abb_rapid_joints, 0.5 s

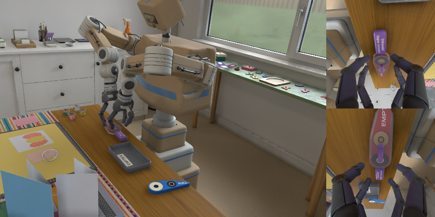R joints 118 -1 -114 111 -44 7 24, 304 18 49, 0 27 -96, -100 1 0, 77, tips 0 -47 146, 0 46 147. L joints 113 19 -107 125 -55 4 15, 304 75 58, -1 -28 -96, 100 -1 0, 48, tips 0 33 146, 0 -32 147. Torso joints 368. Base. Camera 825 1103 620, -55 -75 -38, -82 56 8
T_ROB_R: MoveAbsJ [117.6,-1.5,-114.0,111.1,-44.1,7.5,24.5], vmax, fine, tool0;
T_ROB_R: g_MoveTo 77.1;
T_ROB_R: Set_thumb [0.0,-47.2,145.8];
T_ROB_R: Set_index [0.0,46.4,146.8];
T_ROB_L: MoveAbsJ [112.6,19.1,-107.5,124.6,-55.4,4.2,15.2], vmax, fine, tool0;
T_ROB_L: g_MoveTo 47.8;
T_ROB_L: Set_thumb [0.0,32.6,146.1];
T_ROB_L: Set_index [0.0,-31.8,147.0];
Set_torso [367.8];
Set_base [0.0,0.0,0.0];

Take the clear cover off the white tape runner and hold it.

T_ROB_R: MoveAbsJ [114.7,-2.9,-117.3,110.1,-41.9,4.0,23.4], vmax, fine, tool0;
T_ROB_R: g_MoveTo 77.8;
T_ROB_R: Set_thumb [0.0,-48.0,146.4];
T_ROB_R: Set_index [0.0,46.8,146.8];
T_ROB_L: MoveAbsJ [107.6,17.3,-111.6,122.5,-52.8,-1.9,12.5], vmax, fine, tool0;
T_ROB_L: g_MoveTo 48.1;
T_ROB_L: Set_index [0.0,-32.1,147.0];
